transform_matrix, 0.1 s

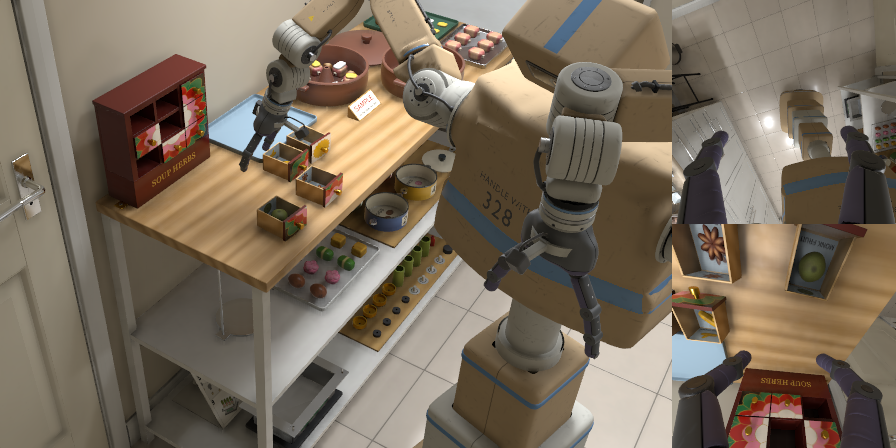R 126 -679 137, 13 -32 -94, 93 36 1, 76, tips 0 -46 146, 0 46 147. L 364 187 458, 0 0 -100, 0 -100 0, 126, tips 0 75 146, 0 -74 147. Base. Camera 1052 531 1158, -55 -56 -62, -73 68 4
right matrix: -0.335 0.934 0.127 0.126 0.878 0.358 -0.317 -0.679 -0.341 0.005 -0.940 0.137; gripper: 0.076; thumb: 0.000 -0.046 0.146; index: 0.000 0.046 0.147
left matrix: 1.000 0.001 -0.003 0.364 0.001 -1.000 0.001 0.187 -0.003 -0.001 -1.000 0.458; gripper: 0.126; thumb: 0.000 0.075 0.146; index: 0.000 -0.074 0.147
base: 0.000 0.000 0.000

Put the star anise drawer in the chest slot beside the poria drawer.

right matrix: -0.317 0.943 0.104 0.076 0.896 0.333 -0.293 -0.651 -0.311 0.000 -0.950 0.125
left matrix: 1.000 0.000 -0.003 0.364 0.000 -1.000 0.001 0.187 -0.003 -0.001 -1.000 0.458
